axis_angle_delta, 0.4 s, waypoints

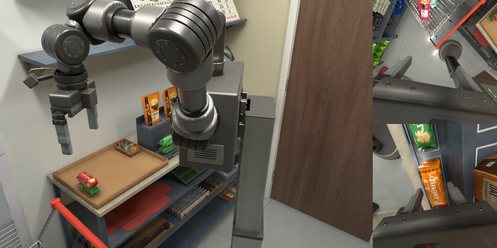R 286 -634 994, 0 0 -100, 89 -46 0, 62. L 296 448 1474, 0 0 -100, 0 -100 0, 110. Base. Camera -71 1017 1822, 19 -87 -45, -98 -21 0

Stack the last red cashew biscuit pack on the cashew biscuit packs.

right position: 0.0 0.2 1.3; rotation: 0.86 -0.50 0.10 0.1; gripper: 6.6
left position: 0.0 0.0 0.0
base: 0.0 0.0 0.0
